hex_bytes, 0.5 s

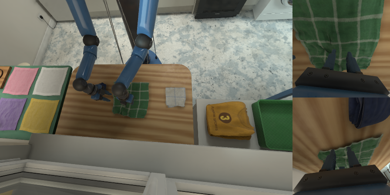R -367 836 294, 38 93 -4, 11 0 99, 36. L -217 839 255, 0 100 0, 95 0 -31, 35. Base. Camera 1028, -11 94 32, 99 12 0

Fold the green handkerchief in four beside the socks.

7B48248467F58BF8039CA8BE91A7DD80B7F0C1AA1B800800800
